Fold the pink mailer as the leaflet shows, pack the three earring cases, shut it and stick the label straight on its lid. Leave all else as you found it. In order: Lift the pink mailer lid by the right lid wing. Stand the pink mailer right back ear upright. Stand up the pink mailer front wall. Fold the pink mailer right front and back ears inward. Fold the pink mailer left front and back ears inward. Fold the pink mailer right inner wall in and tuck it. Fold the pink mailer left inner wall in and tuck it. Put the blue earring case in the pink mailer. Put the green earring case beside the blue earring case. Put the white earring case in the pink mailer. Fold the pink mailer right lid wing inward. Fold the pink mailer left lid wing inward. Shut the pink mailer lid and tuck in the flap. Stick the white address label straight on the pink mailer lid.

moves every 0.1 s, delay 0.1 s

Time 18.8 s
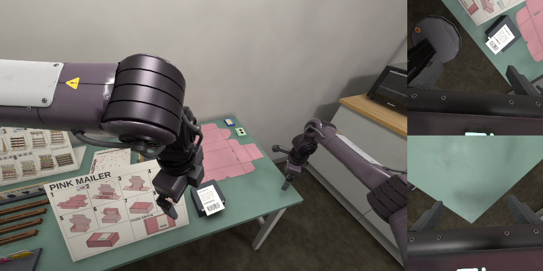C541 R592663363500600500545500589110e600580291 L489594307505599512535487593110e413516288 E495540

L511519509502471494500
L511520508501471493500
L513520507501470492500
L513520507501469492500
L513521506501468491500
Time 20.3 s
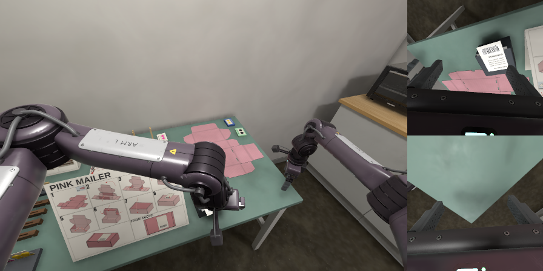C541 R592663363499600500545500589110e600581290 L514631315522592532403522502110e429548304 E495540

L515518495496467484500e511522504
L515516494496468484500e510523503
L514515493495469484500e509523501
L514514492495469483500e509522500
L513513492495470483500e509520499
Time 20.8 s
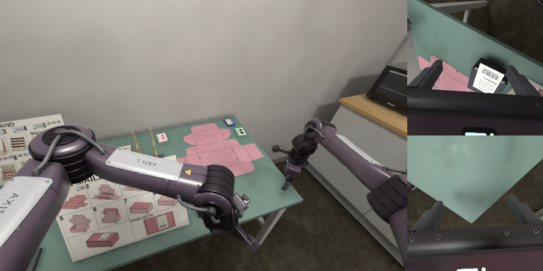C541 R592663363500600500545500589110e600580290 L523640312527588539431546444110e434560305 E495540

L513513491495471483500e510518499
L513511491494472483500e509518498
L512510491494473484500e510519497
L511510490494473484500e510519497
L511509490494474483500e508518496
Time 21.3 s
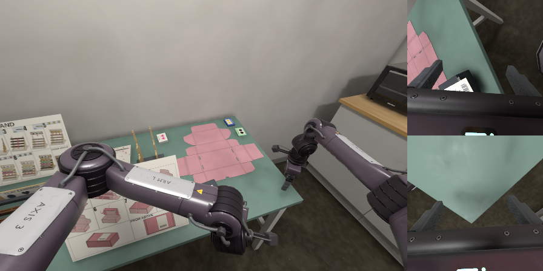C541 R592663363500600500545500589110e600580291 L530646308531583546487552415110e440570304 E495540

L510507489495476484500e509516496
L509506489495477484500e508515496
L509505490495478485500e508515496
L508505491495480485500e507512495
L508504490495481486500e507510497
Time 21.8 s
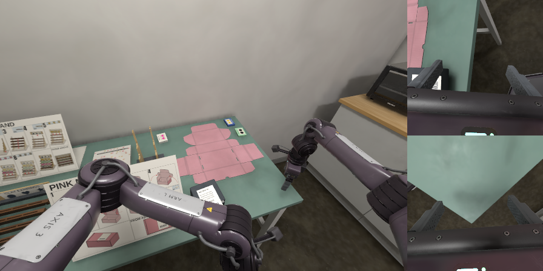C541 R592663363500600500545500589110e600580291 L536650303534578552539539416110e445579301 E495540

L507503490495482487500e507510497
L506502491495484487500e504510495
L505502491496485488500e504509496
L504501492496486489500e505507497
L505501493496488490500e505505497
